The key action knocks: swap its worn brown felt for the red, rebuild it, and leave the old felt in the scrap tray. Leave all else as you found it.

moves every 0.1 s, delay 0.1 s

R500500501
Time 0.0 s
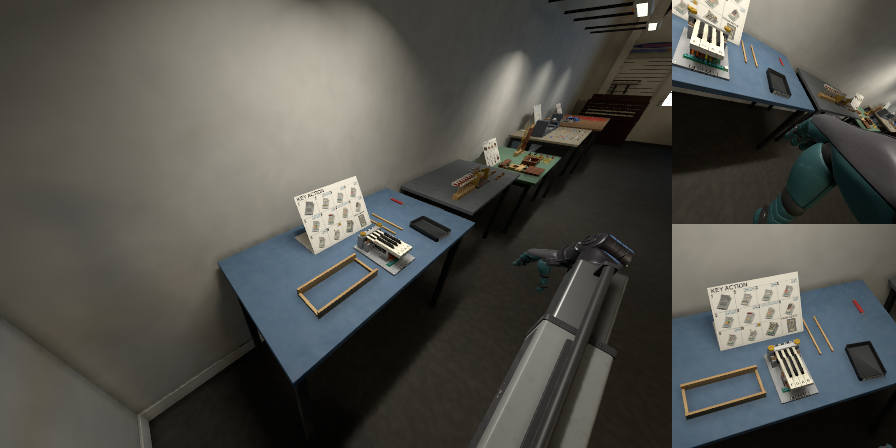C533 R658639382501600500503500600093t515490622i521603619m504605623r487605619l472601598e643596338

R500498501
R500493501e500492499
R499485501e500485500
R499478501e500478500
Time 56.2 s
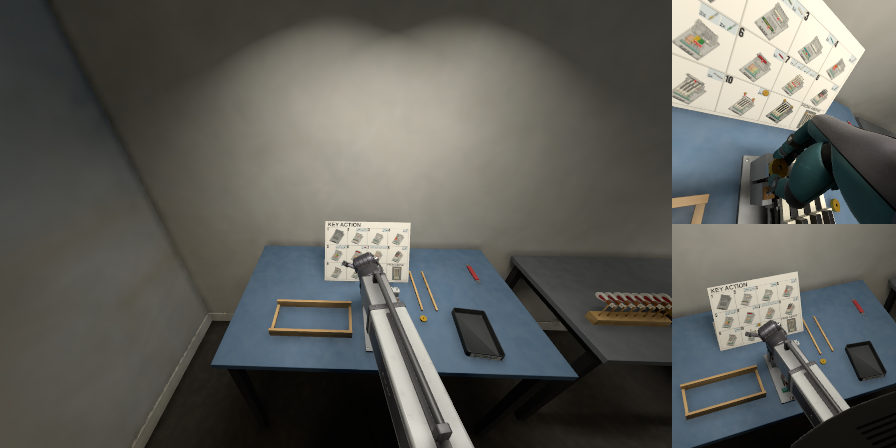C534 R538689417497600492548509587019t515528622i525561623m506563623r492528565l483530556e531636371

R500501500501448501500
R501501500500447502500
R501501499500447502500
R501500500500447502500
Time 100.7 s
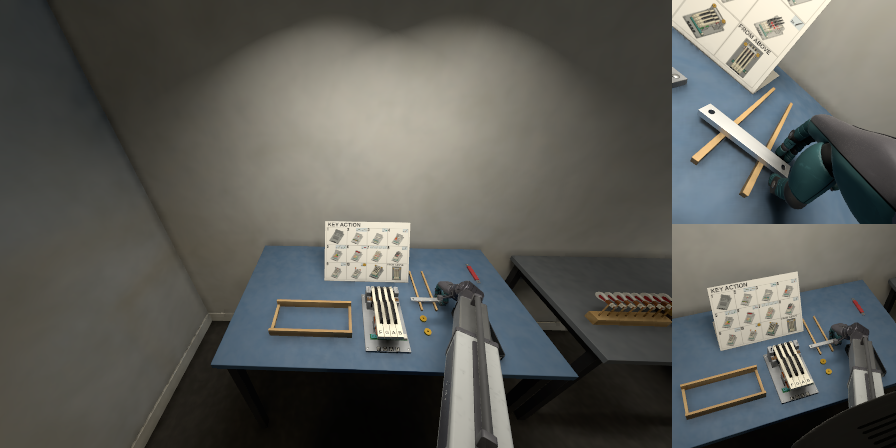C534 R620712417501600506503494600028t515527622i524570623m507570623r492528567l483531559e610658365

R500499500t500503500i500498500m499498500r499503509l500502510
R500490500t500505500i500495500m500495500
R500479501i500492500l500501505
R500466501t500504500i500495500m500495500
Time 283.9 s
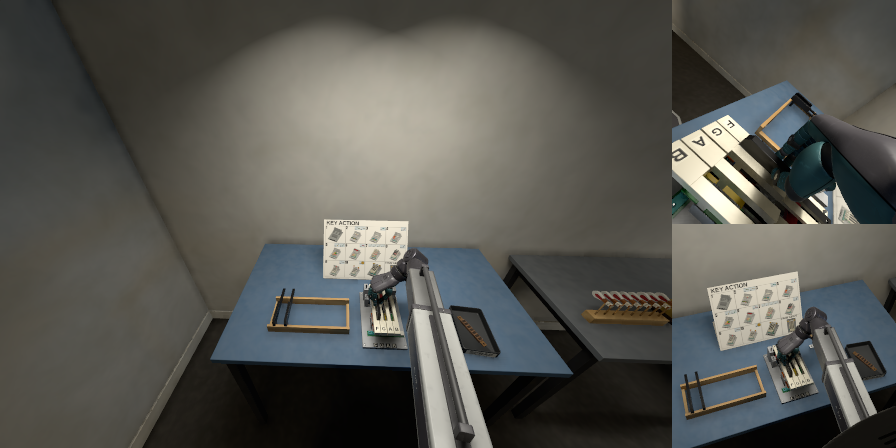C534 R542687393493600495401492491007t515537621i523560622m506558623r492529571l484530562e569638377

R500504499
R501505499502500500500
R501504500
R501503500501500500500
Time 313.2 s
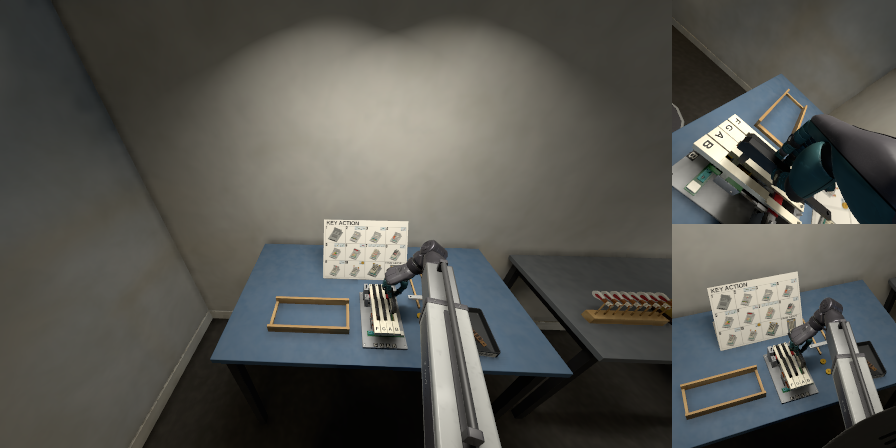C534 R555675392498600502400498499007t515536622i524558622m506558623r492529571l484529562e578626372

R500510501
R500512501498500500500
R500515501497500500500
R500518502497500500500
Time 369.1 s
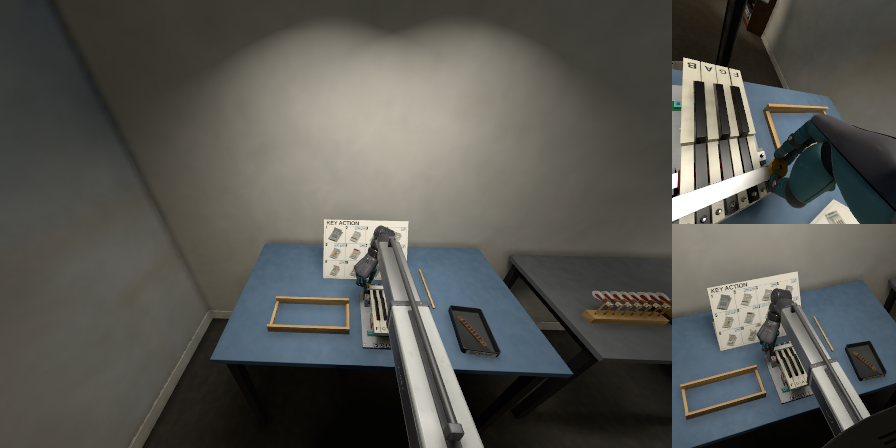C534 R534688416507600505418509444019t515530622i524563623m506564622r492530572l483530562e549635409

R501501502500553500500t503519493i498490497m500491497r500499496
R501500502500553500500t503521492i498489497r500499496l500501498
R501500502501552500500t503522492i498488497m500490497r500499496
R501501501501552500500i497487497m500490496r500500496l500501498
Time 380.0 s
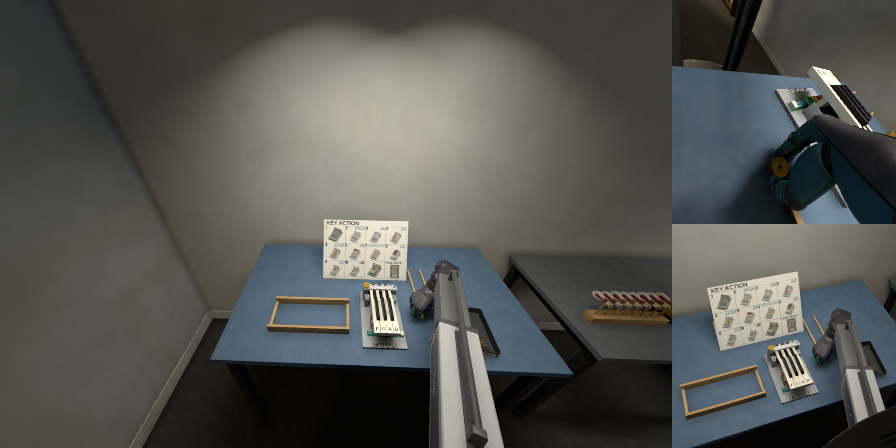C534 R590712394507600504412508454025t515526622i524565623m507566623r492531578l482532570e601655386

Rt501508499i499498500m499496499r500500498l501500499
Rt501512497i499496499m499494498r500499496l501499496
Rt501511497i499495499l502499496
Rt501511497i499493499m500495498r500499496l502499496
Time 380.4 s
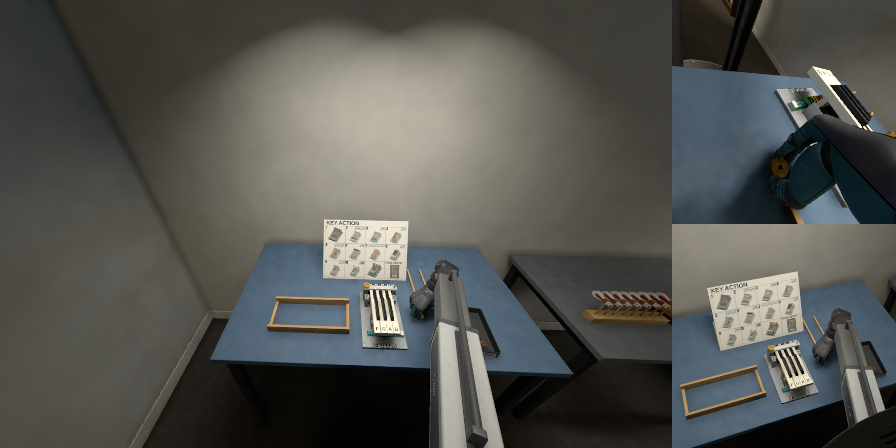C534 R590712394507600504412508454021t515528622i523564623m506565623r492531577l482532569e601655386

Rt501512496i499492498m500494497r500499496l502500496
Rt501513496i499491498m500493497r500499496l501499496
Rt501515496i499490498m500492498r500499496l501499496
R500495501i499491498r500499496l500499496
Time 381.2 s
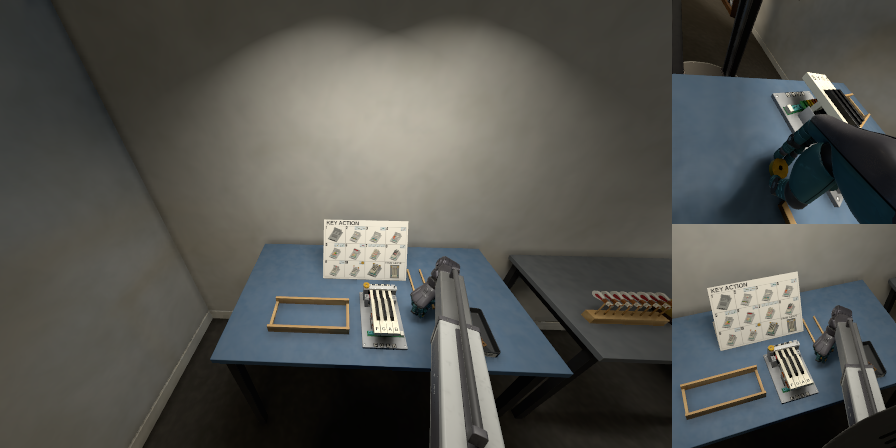C534 R590706394507600504412508454020t514528622i524561623m506563623r492529568l483530559e601650386

R499446502500499500500t504519493i498492498m499491496r500500496l500501499
R489453509500496500500t504522492i498491497
R474468521500491500500t504523491i498489497m499489495
R461485531500487500500t503522492r500501498l501500500
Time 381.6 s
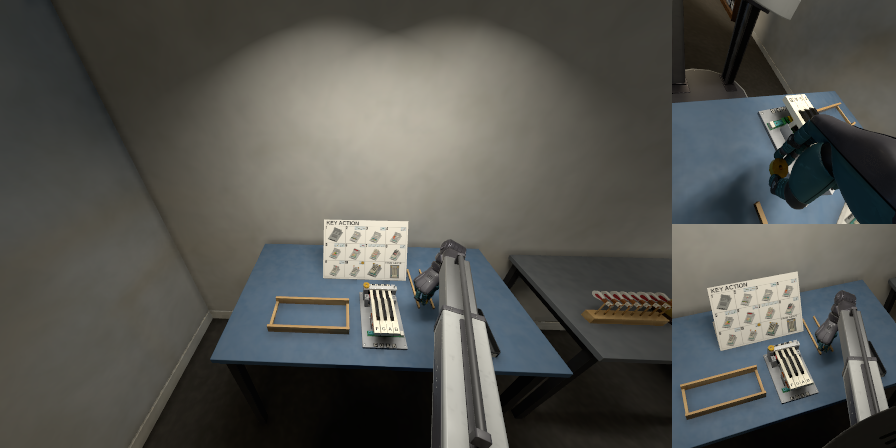C534 R589685396507600504413508452019t515529622i524562623m506563623r492528565l483531557e599632387

R456495535500485501500
R457499534500486501500t502521492
R462500530500488500500
R472503522500491500500
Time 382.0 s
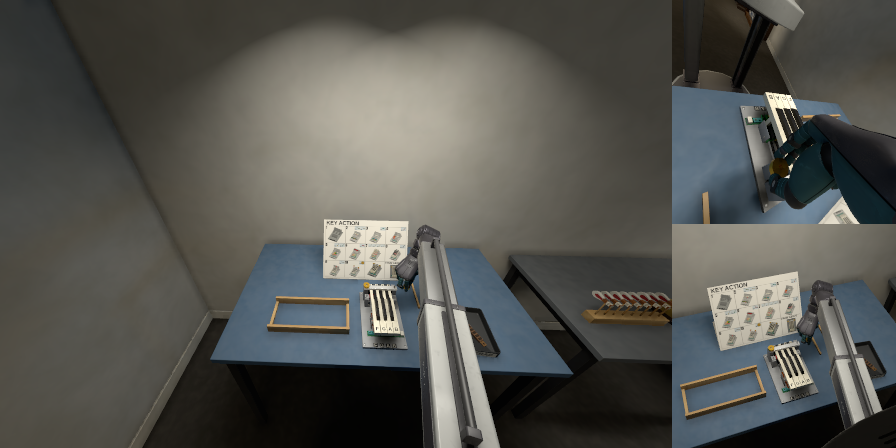C534 R572681409506600505424508436019t515529622i524562623m505563623r492529564l483531556e582629403

R486508511500495501500
R496509503
hold
hold
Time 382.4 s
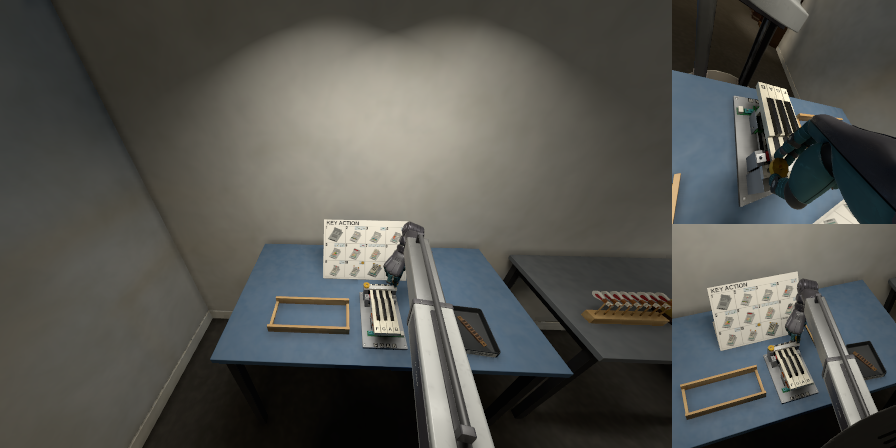C534 R564683415505600506430508429019t515529621i524562623m505563623r492529564l483531556e574631410

hold
hold
R501500501
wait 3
R500501499500499499500
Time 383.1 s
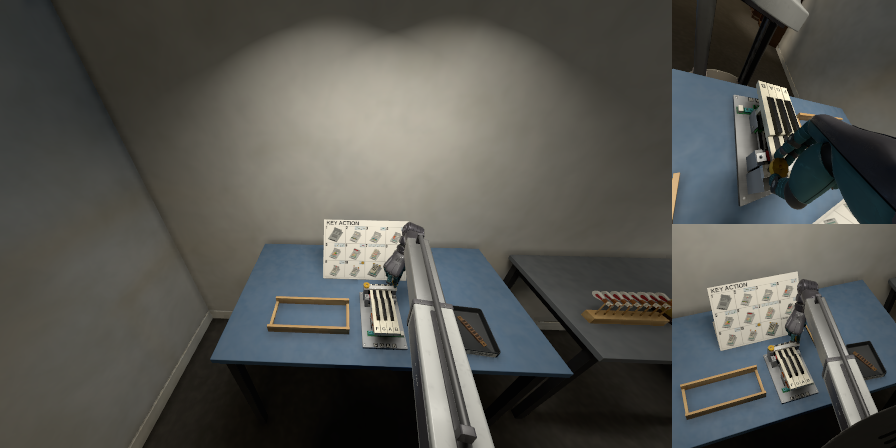C534 R564684415505600506430508429019t515529621i524562623m505563623r492529564l483531556e575631410

R500503499
R501503500
R501503500
R501502500
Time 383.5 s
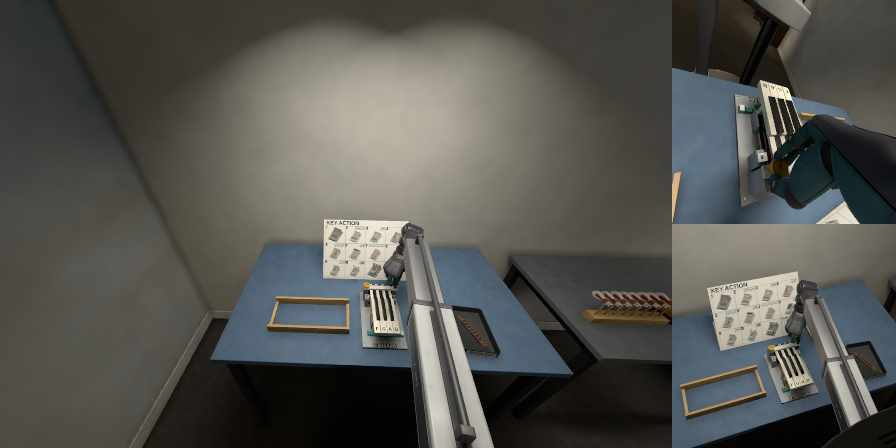C534 R564685415506600506430508429019t515529621i524562623m505563623r492529564l483531556e574632410

hold
R501501501t501521492
R500501501
R500501500
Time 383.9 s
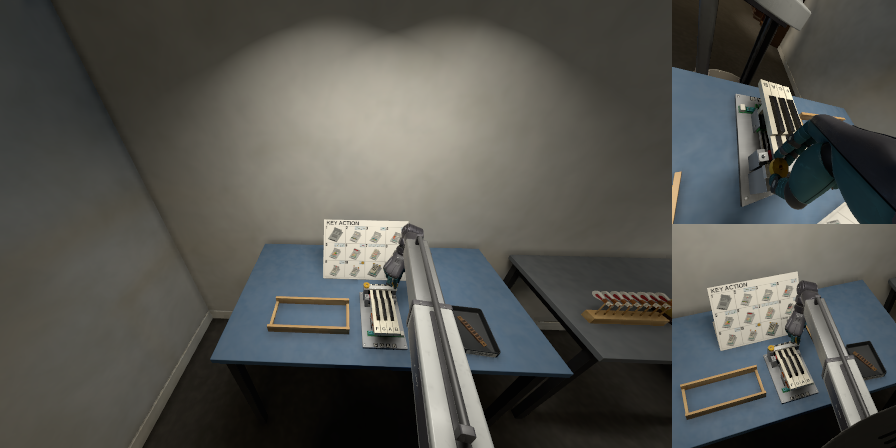C534 R564685415506600506430508429019t515529621i524562623m505563623r492529564l483531556e574633410

hold
R500501500
R500501500
hold
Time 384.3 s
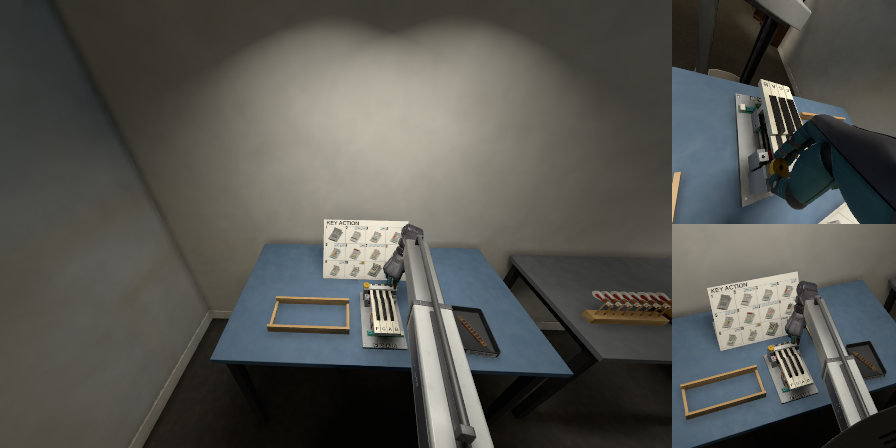C534 R564686415506600506430508429019t514529621i524562623m505564623r492529564l483531556e574633410

R501501500
hold
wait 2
R500501501t502518494i498490497m501491496
R500503501t502514496i498491498m501492497
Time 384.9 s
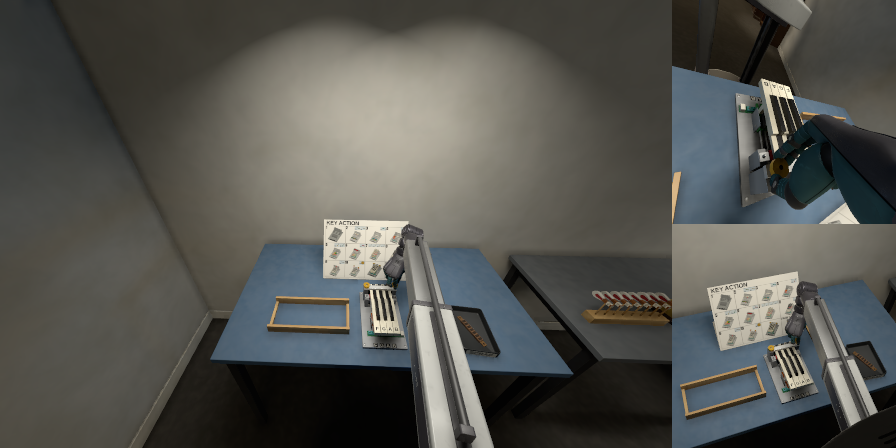C534 R564686414506600506430508429019t514529621i524562623m505564623r492529564l483531556e574633410

R500504500
R501503500500502500500t502515495m499492497
R500501501500511500500i499492498
R500500501500522500500t502517494
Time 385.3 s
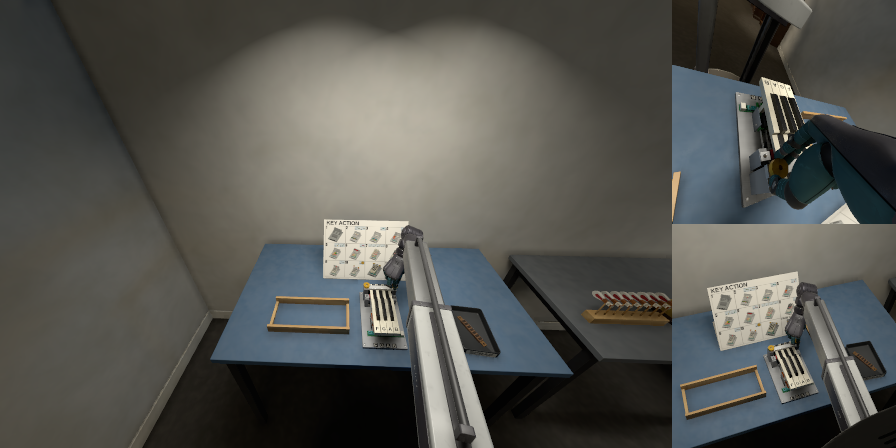C534 R564687414506600506430508429020t514528622i523562623m507564623r492529564l483531556e574635409

R500500501500536500500t502519493i499490497m500491496
R500500502500546500500
R500500502500552500500t503521493i498489497m500490496
R500500502501553500500t504522492m499489496
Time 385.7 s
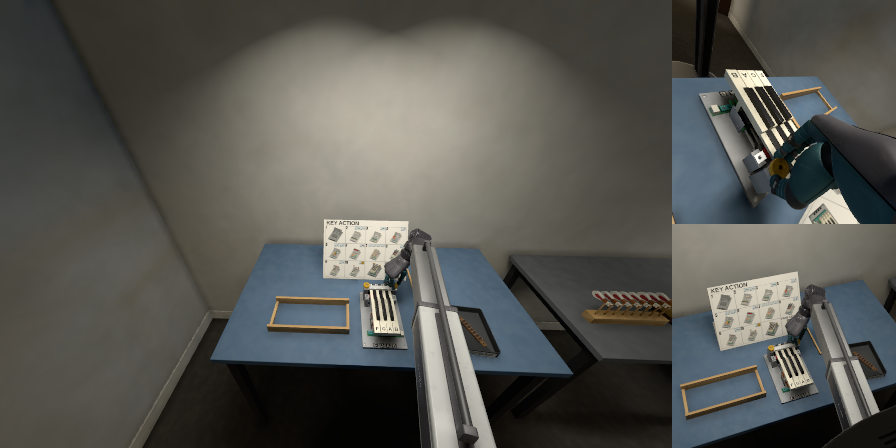C534 R564688415508600502405509469019t513528622i524562623m507564622r492529564l483531556e580634402

R500500502501552500500
R500500502501552500500
R501500502500552500500
R501500501500552499500
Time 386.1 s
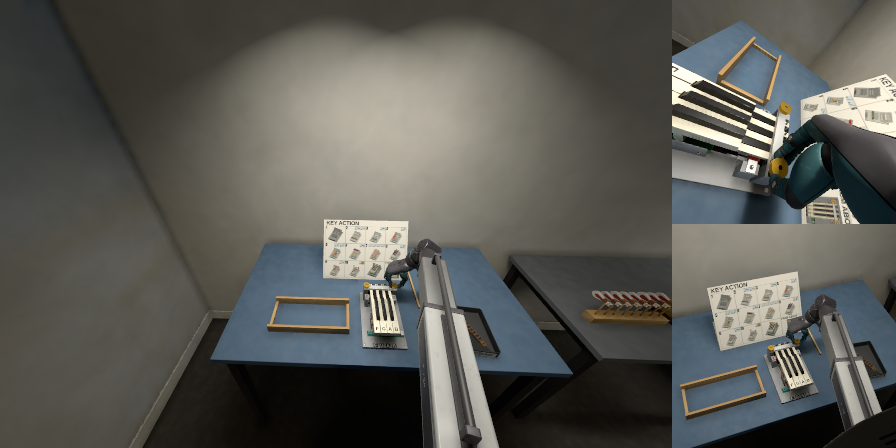C534 R564688415507600496410509544019t515528622i524561623m507563622r492529564l483531556e581634385

R501500501500552499500
R501500501501552499500
R501500501501552499500
R501500501500553499500
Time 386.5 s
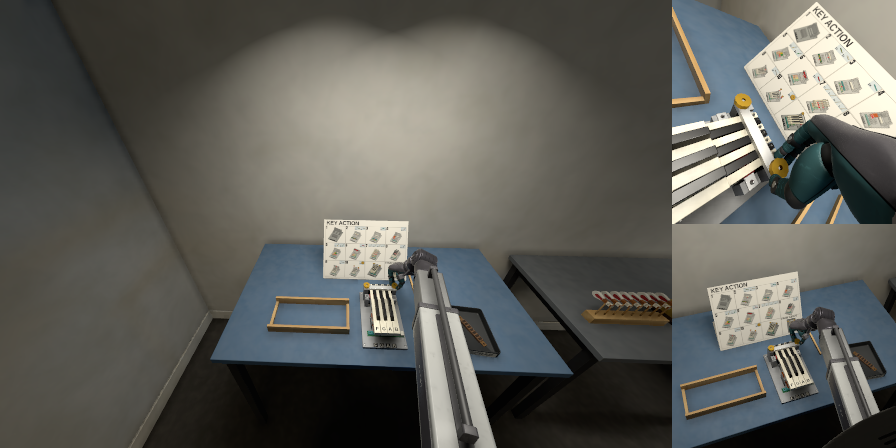C534 R564688415502600492465509593019t514528622i524562623m506563623r492529564l483531556e571634371

R502501501500552499500
R502501500500552499500
R502500500499552499500
R502500500499553499500
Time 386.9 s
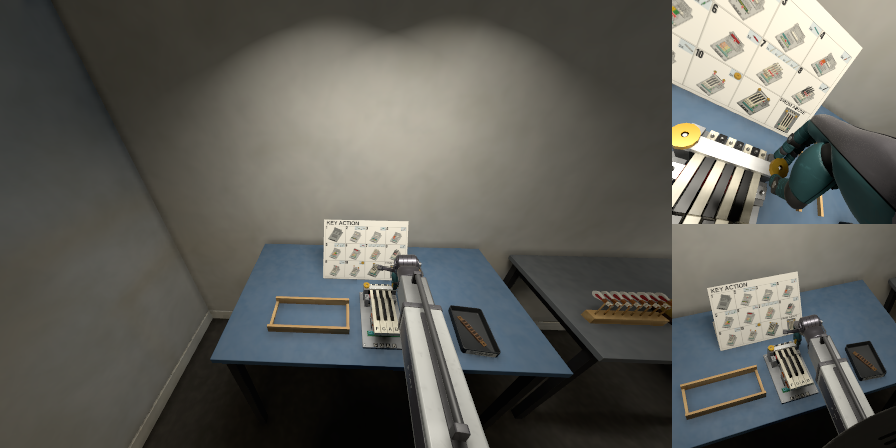C534 R564687415495600493539508592019t514529622i524562623m506563623r492529564l483531556e557634367

R501500500498553498500
R501500500498553498500
R501500499498552499500
R501500499499552499500
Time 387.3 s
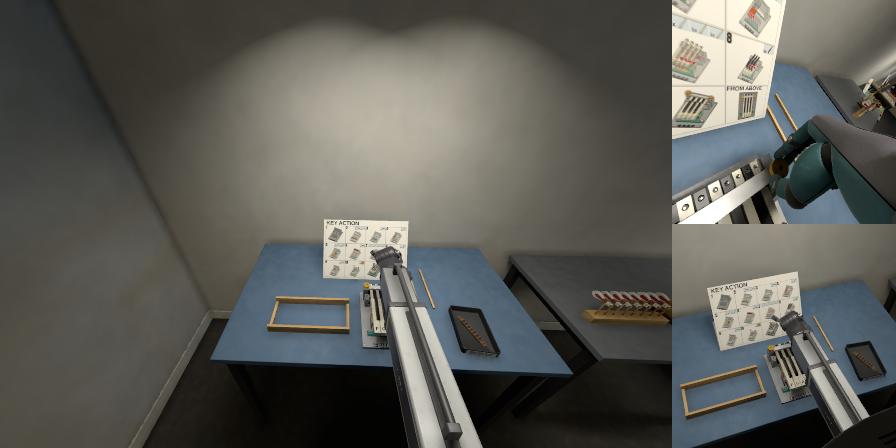C534 R565687415492600498592508539019t514529622i524561623m506563623r492529564l483531556e545634378

R501500499498553499500
R501500499498553500500
R500500499498553500500
R500500499498551500500
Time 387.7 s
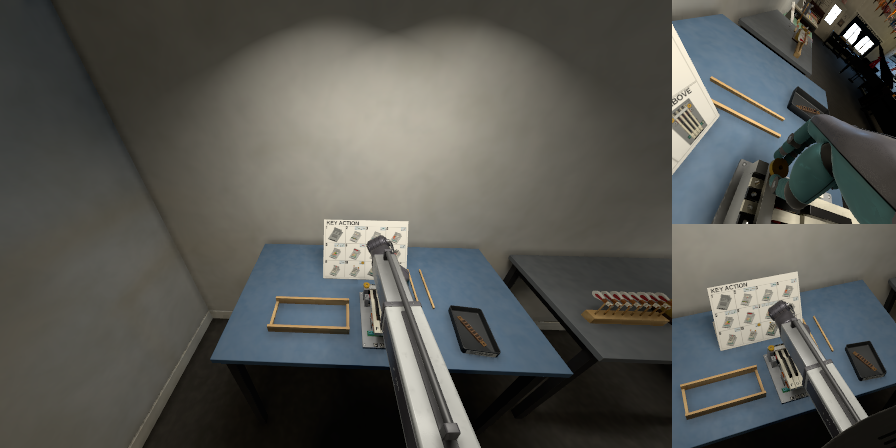C534 R565688415493600505593509465019t514528622i524561623m506563623r492529564l483531556e542634394

R500500500498542501500
R500500500498531501500
R500500500498517501500
hold
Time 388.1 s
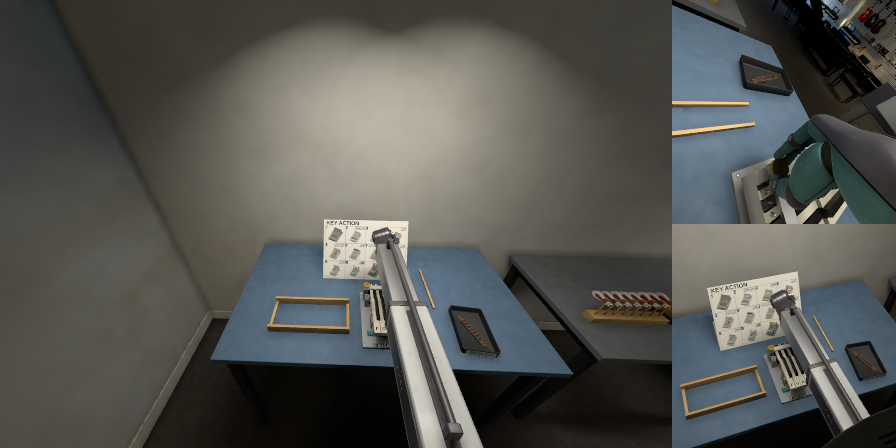C534 R565688415496600508556509418019t514529622i524561623m506564623r492529564l483531556e548635407

Rt505519493i498490497m500491496
hold
R500500500500500500500
hold
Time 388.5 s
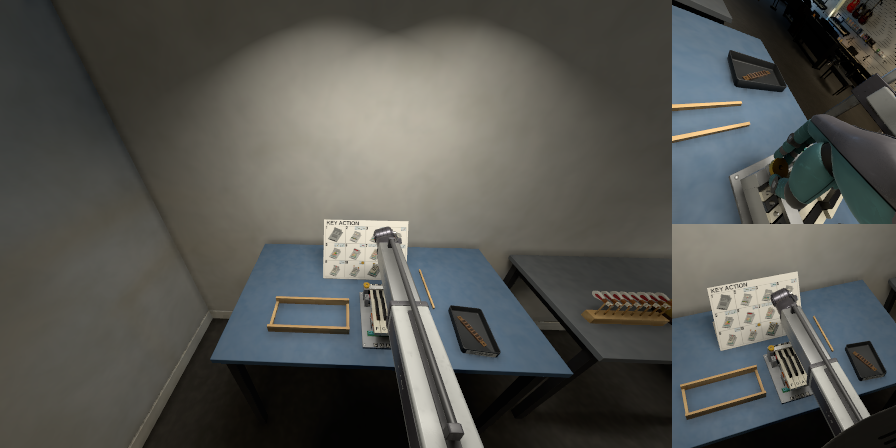C534 R565688415496600507552508415019t515529622i524562623m507564623r492529564l483531556e549635408

hold
Rt501510497i499495499m499496498
Rt499500500i500499500m500501500r500499500
Rt500499500i500501500r500500499
Rr500500499
Rt501500500i500501500m500501500r500501500
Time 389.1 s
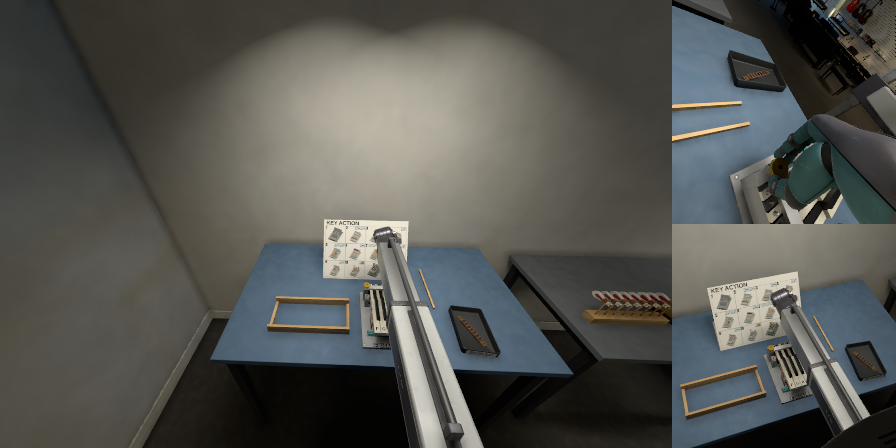C534 R565688415496600507552508415022t515527622i524563623m507565623r493528564l483531556e549635408

Rt500499500i500501500
Rt500495500i500505500m500506500l500500501
Ri500508500m500506500r499501504l499500502
Rt500497500r499501506l499500508
Rl500499508
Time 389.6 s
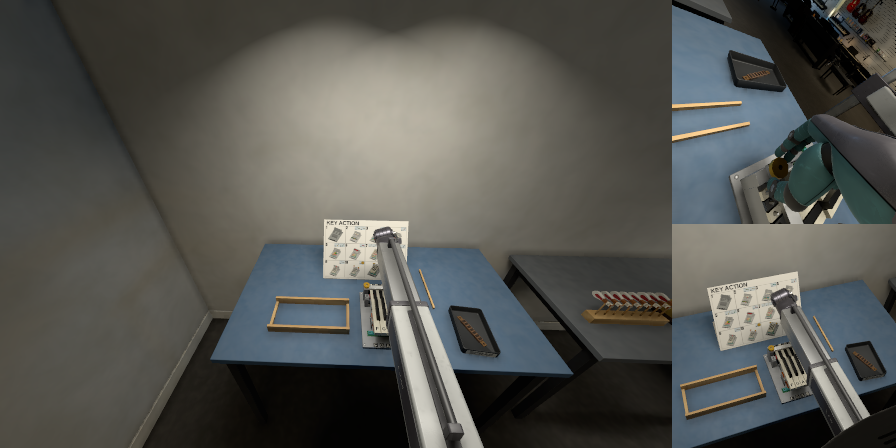C534 R565688415496600507552508415031t515523622i524568623m507570623r493529566l483531557e549635408

R501499501500494500500t500501500r500501504l500501507
R501499501500484500500r500501503l500501507
R501499501500471500500m499500500r499501503
R501499501500458500500r499501503
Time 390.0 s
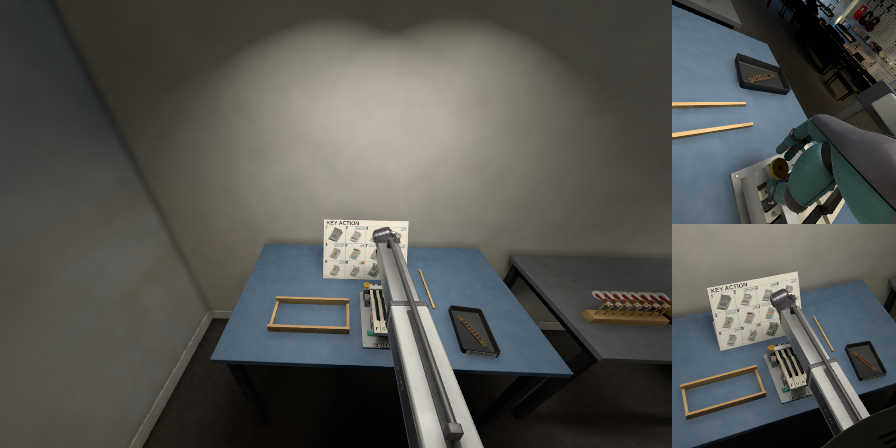C534 R565687415495600507560508421034t515523622i524572623m507572623r492531573l482531566e547634407

R501499501500450500500r499500502
R500500500501447500500r500500502l500501502
R500500501501447500500
R501499501501448500500r500500501
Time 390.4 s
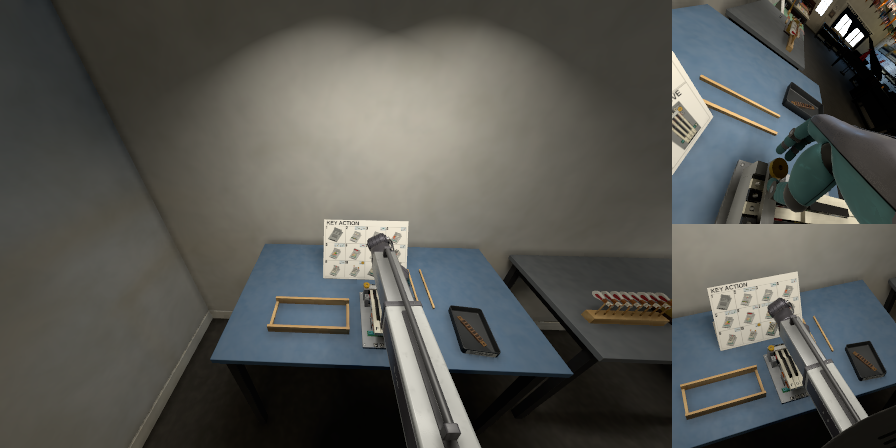C534 R565687415492600502597508475034t515523622i524572623m506572623r491531577l482532569e542634393

R501499501501448500500
R500500501501447500500
R500500501501447501500
R500500501501447501500
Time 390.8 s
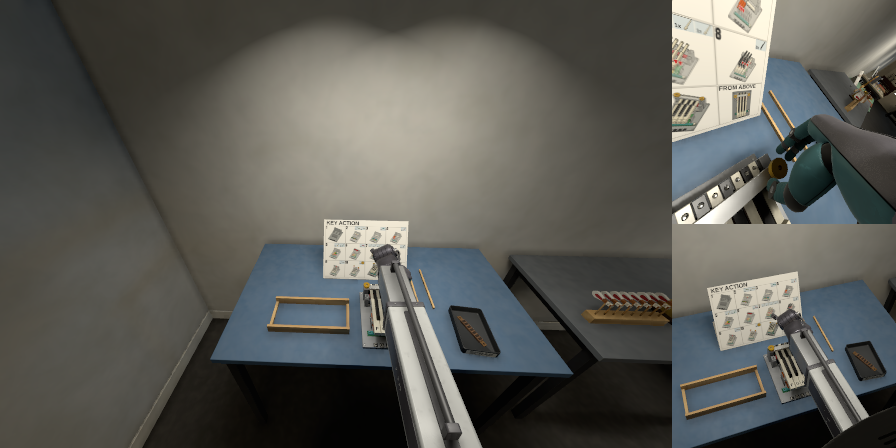C534 R564687415493600495587508549034t515523622i524572623m506572623r491532578l481532570e546634376

R500499501501447501500
R500499501501447501500
R501499501501448501500
R501500500501447501500
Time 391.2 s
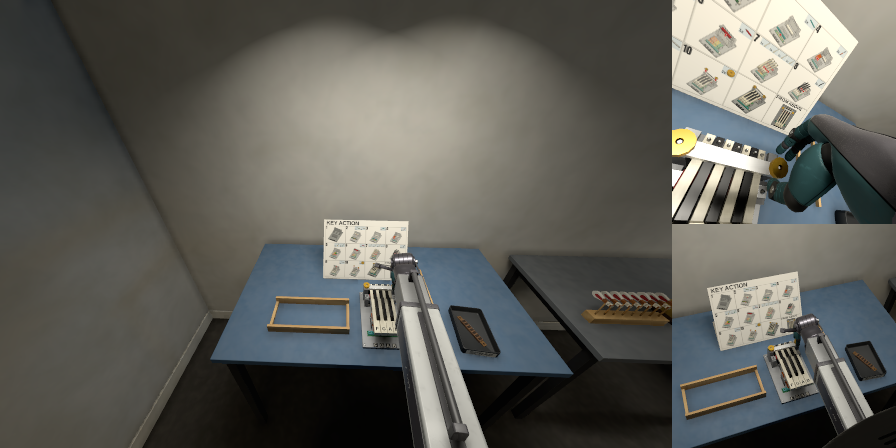C534 R564687415498600491529509595034t515523622i524572623m506572623r491532578l481532570e558633368

R500499500501448502500
R500499501501447502500
R500499501500447502500
R500500501500447502500
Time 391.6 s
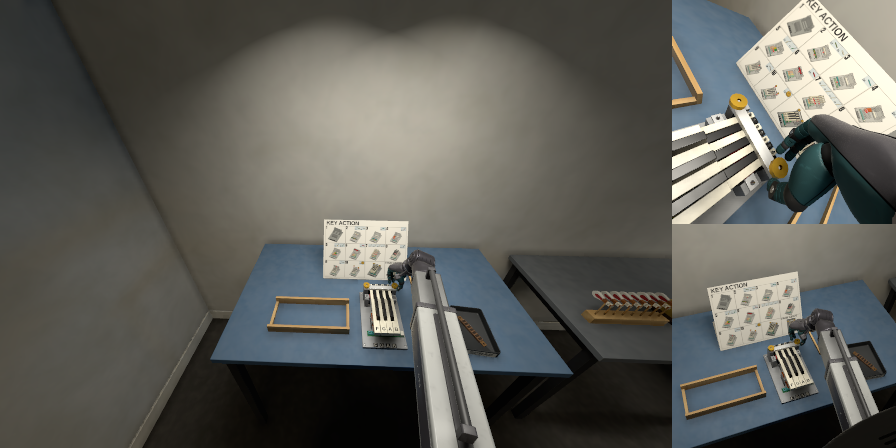C534 R564687415505600492455509589034t515523622i524572623m506572623r491532578l481532570e572634372

R501500500500447502500
R500499500499448501500
R501499500499448501500
R501500500499447501500
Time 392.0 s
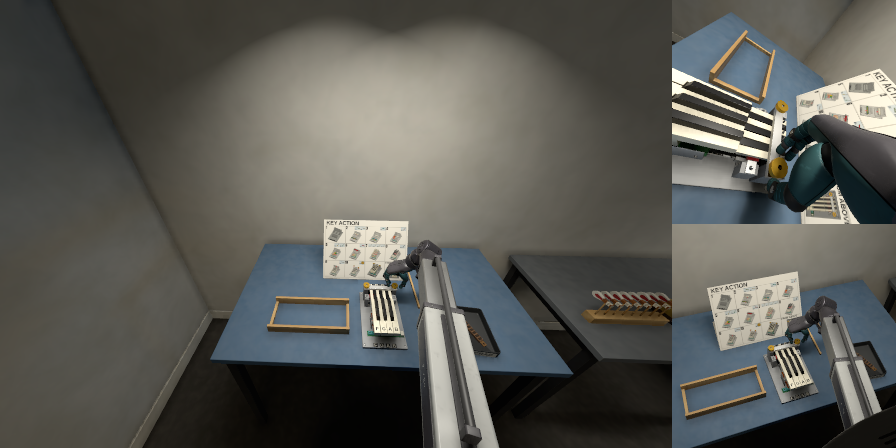C534 R564687415509600498406509533034t515523622i524572623m506572623r491532578l481532570e581634386

R501500500499446501500
R500500500499447500500
R501500500498453500500
R501501500498463500500
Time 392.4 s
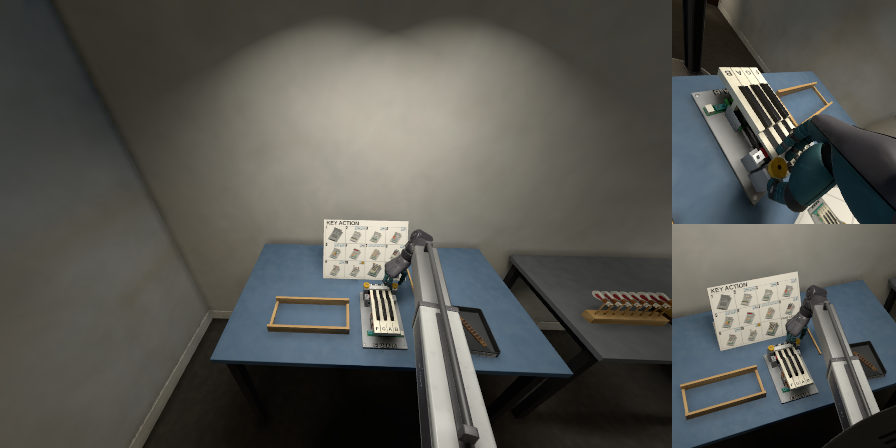C534 R564687415508600505410510458034t515523622i524572623m506572623r491532578l481532570e579634403

R500501500499476500500
R500501500499490500500
R500500501499498500500
R501500501
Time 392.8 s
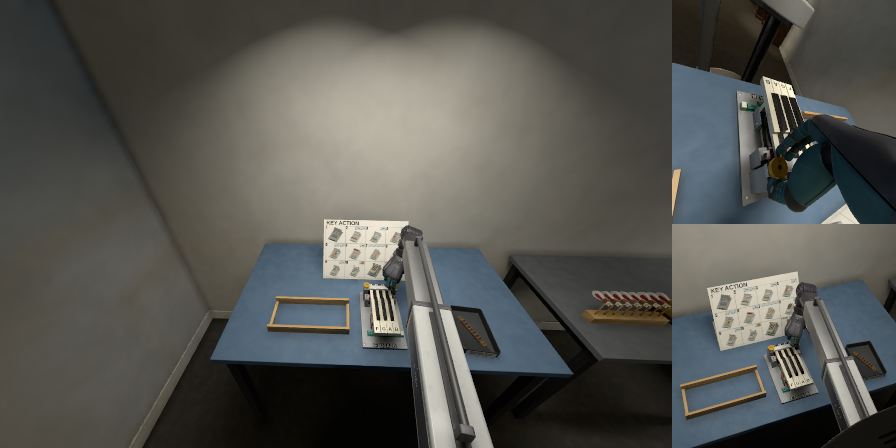C534 R564688415506600507431509428034t515523622i524572623m506572623r491532578l481532570e574634410

hold
Rt500504500i499497500m500497500
Rt500505500i499496500m500496500
Rt500505500i500495500m500496500
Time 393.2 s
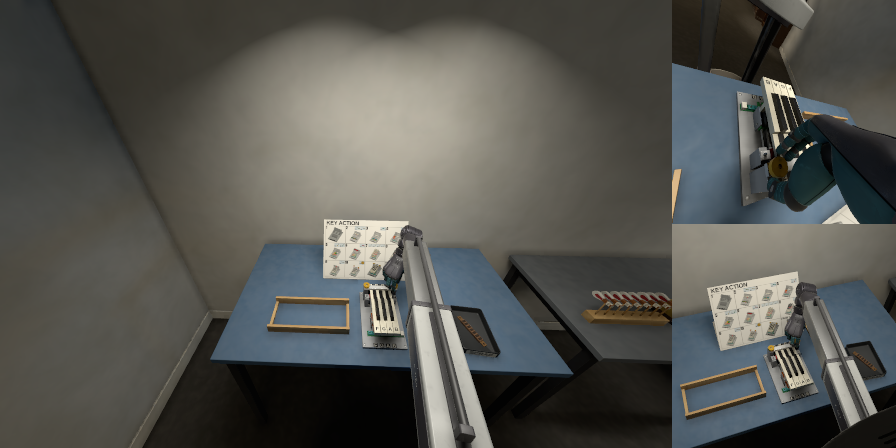C534 R564688415506600506431509428031t515525622i524571623m506570623r491532578l481532570e574635410

Rt500505500i500495500m500496500
Rt500499500i500495500m500496500
Rt500499500i500495500m500496500
Ri500499500m500496500
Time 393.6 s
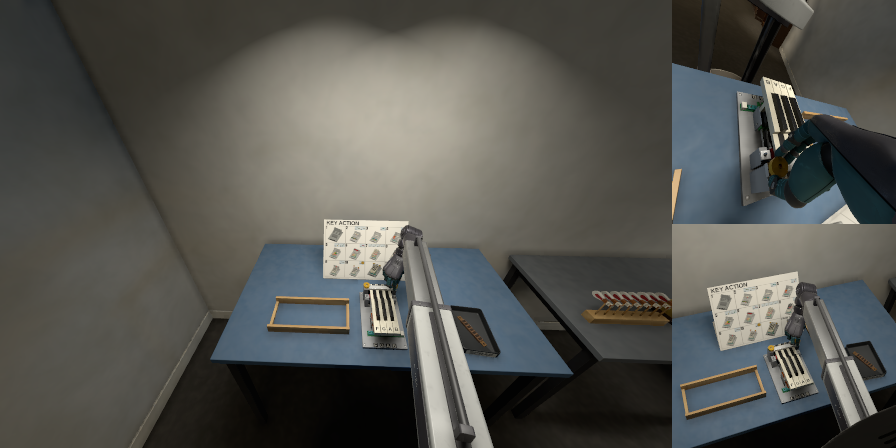C534 R564688415506600506431509428024t515527622i524565623m506565623r491532578l481532570e574635410

Rm500495500
Rt501506498i499496499m500498499
Rt502514496i499492498m500495497r500499496l501500498
Rt502520493i499489497m500492495l502499496
Rt502516495i499491498m500493497r500499496
R501499500500505500500r500499496l502500496
R500499500500516500500r500499496l502500496
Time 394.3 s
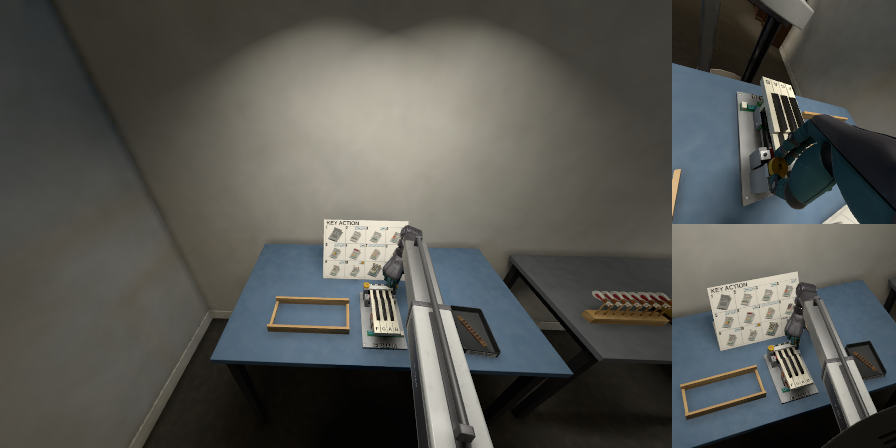C534 R564688415506600506431509428020t515529621i524564623m506563622r491531575l482531567e574635410

R500500500500529500500r500499496l501500496
R500500501500542500500t503517495i498490498m499492497r500499496l501499496
R501500501500550500500t503520493i498489497m499491496r500499496l501500496
R500500501501553500500t504522492i498487497m500490496r500499496l501500496
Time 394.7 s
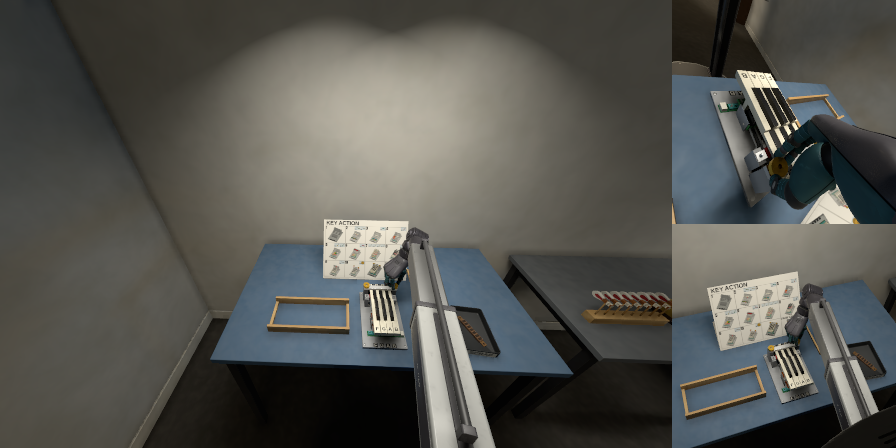C534 R564688415508600503409509459020t514529622i524564623m506563622r492529571l483531562e579635404

R501500501501553500500m500490496r500499496
R501500501501553500500r500500496l500500498
R501500501501553500500r500500496
R501500501501553500500
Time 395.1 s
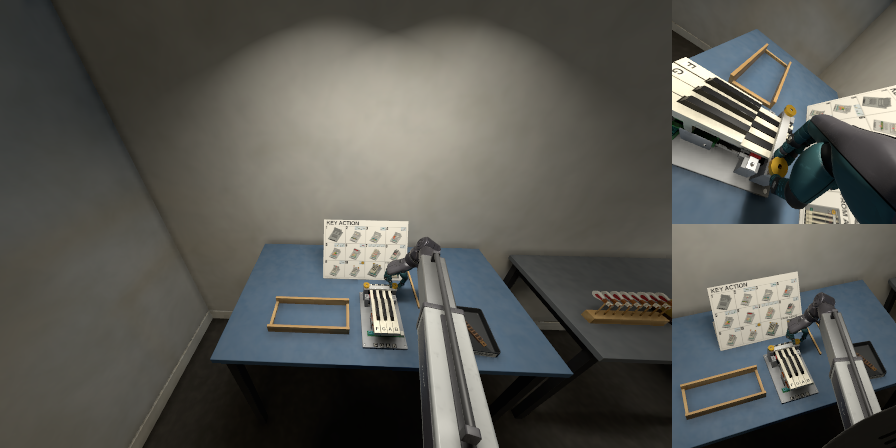C534 R564688415508600497406509533019t514529622i524563623m506562622r492528567l483531557e581634387

R501500501501553500500
R501500500501553499500
R501500500500553499500
R502500500500553499500
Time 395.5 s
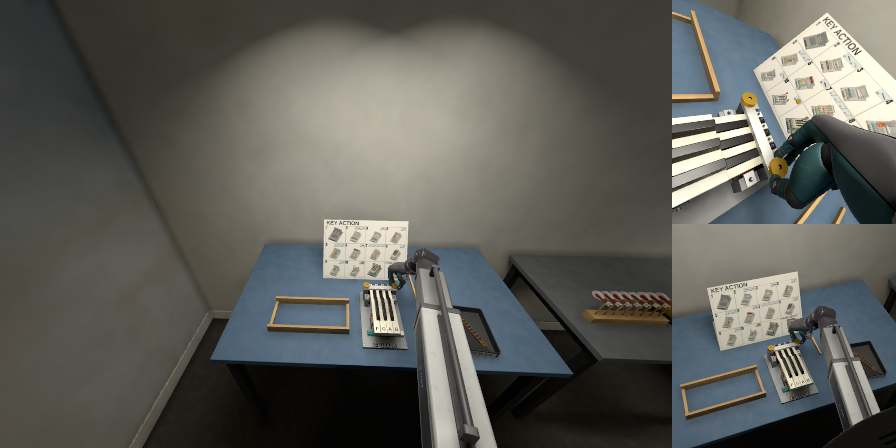C534 R564688415503600492456509589019t513529622i524562623m506562622r492528565l483531556e573634372

R501500500501553499500
R501500500501553499500
R501500500500553499500
R501501500499553498500t506522492m500491497r500501498
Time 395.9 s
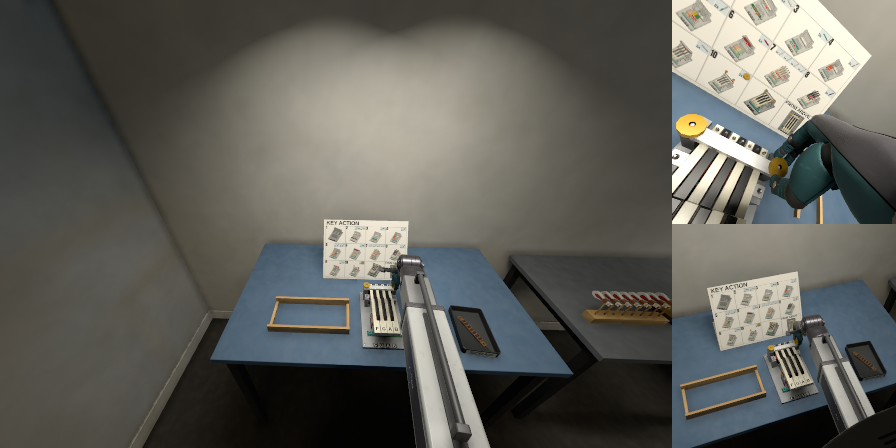C534 R565688415496600492530508595019t513529622i524562623m506562622r492528565l483531556e559634367

R501501500499553498500
R501500500500553498500
R501500500500553499500
R500501500499553499500
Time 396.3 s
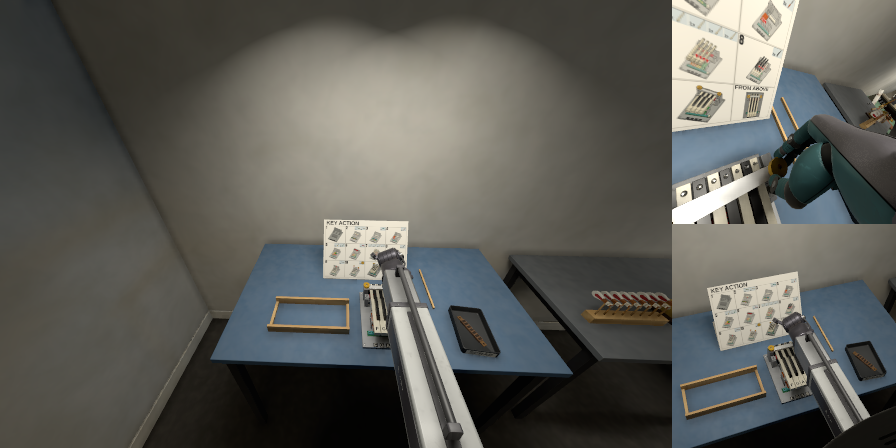C534 R565688415492600497587508548019t515528622i524562623m507562622r492529564l483531556e546634375

R500501500499553499500
R500500500499553499500
R500500501499553500500
R500501501498553500500
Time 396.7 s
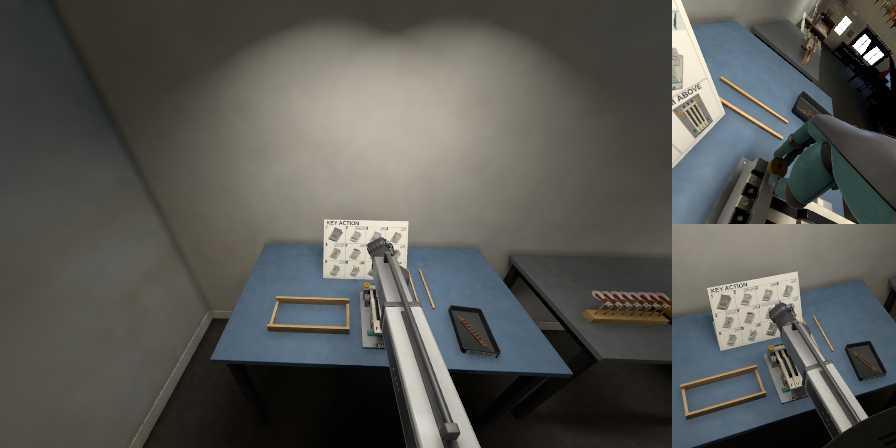C534 R565688415493600504596508474019t515528622i524562623m507562622r492529564l483531556e542635392

R500500501498547500500
R500500501499537500500
R501500501499524500500
R501500501499511501500
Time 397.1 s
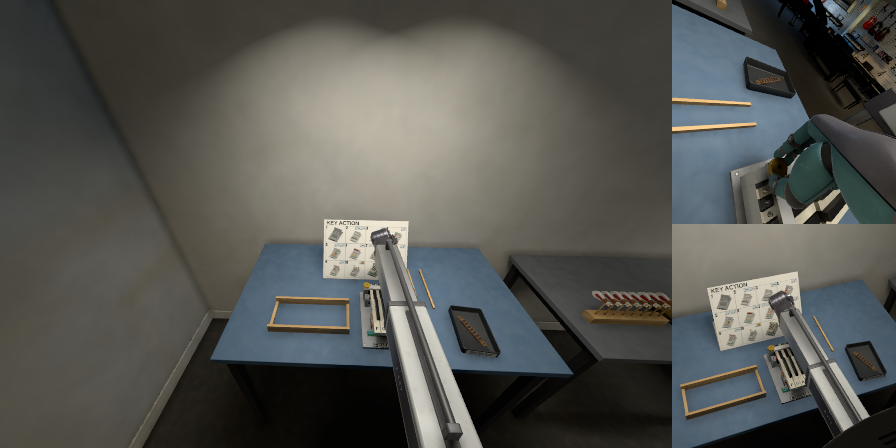C534 R564688415496600507560508420019t514528622i524562623m507562623r492529564l483531556e547635406

Rt506523491m499492497
hold
hold
hold
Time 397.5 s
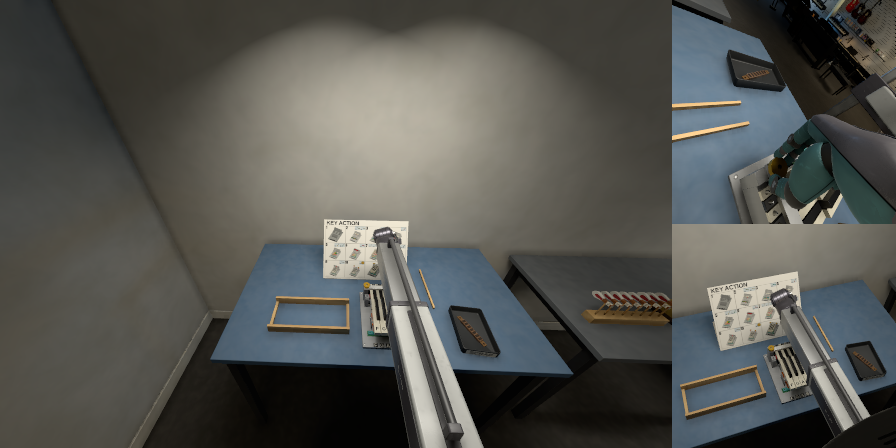C534 R564688415496600507551508415019t515528622i524562623m506562623r492529564l483531556e549635408

Rt503512496i499494498m500496498r500500499
Rt499500500i500499500m501500500r500500499
Rt500499500i500501500m500501500r499500500
Rm500501500r499500500
Rt501500500i500501500r500500499
Rt501499500i500501500m500501500r500500499
Rt501496500i500505500m500505500r500500501l500500501
Rt501493500i499509500m500509500r500500505l500500502
Rt500496500i499507500r499501509l500500508
